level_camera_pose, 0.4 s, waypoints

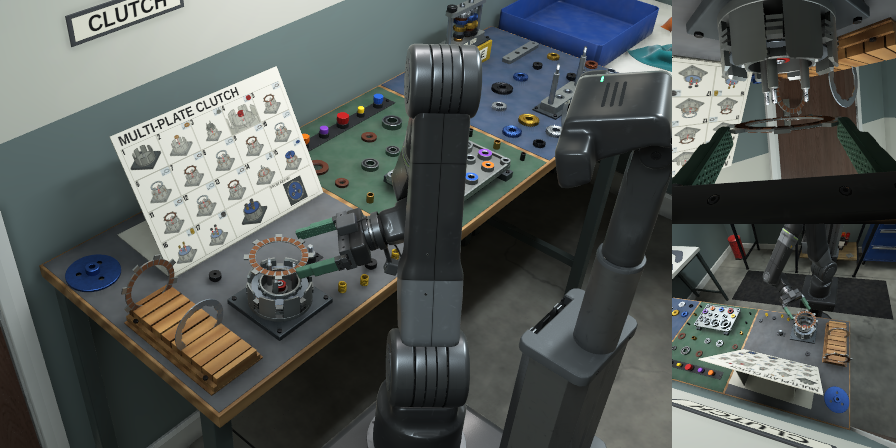R -37 956 1127, -94 34 -4, 5 1 -100, 97. Base. Camera 1945, 1 62 79, 100 -2 0
R491739532406534496505501400097 B500500500

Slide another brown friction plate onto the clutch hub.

R491742532406535496504500400080
